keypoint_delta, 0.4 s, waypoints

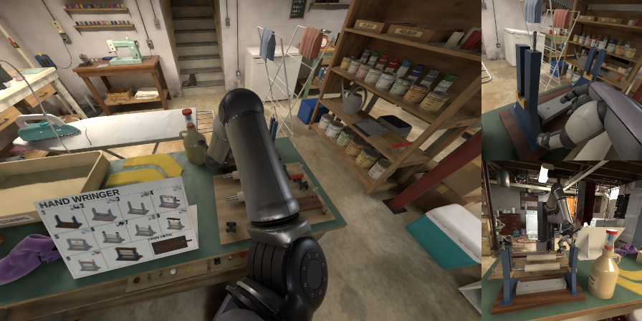R -81 527 580, -30 76 58, 79 -14 60, 39, tips 13 4 104, 12 75 105, 5 36 62, -8 34 55. Base. Head -56 46. Camera 683, 0 72 70, 100 0 0

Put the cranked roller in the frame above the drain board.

R509500520527539418494534458t500500500i500500500m500500500r500500500 B500500500
